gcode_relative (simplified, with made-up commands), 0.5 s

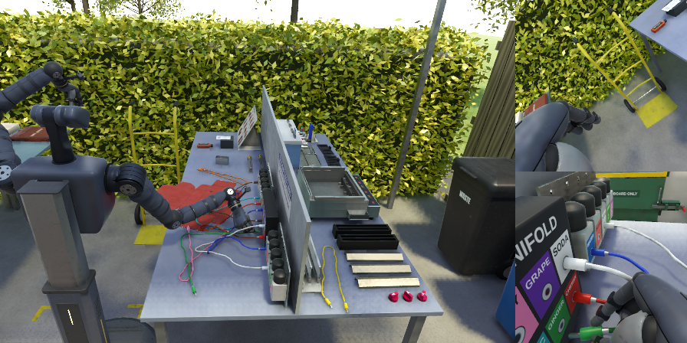R 247 -729 60, -5 -62 -78, -100 8 0, 0, tips 10 36 124, 18 57 126, 6 46 62, -10 44 55, -22 42 50. L 529 143 589, 0 0 -100, -100 0 0, 96, tips 15 12 123, 21 -106 124, 4 -106 125, -13 -107 122, -28 -104 102. Base. Camera -1119 -630 1081, 89 -7 -45, -6 -100 4

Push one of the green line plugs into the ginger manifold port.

T1 G91 G1 X1.2 Y-7.7 Z0.5 A-1.3 B0.3 C-5.3 S0.0
T1 M100 (middle) 0.0 -0.1 1.0
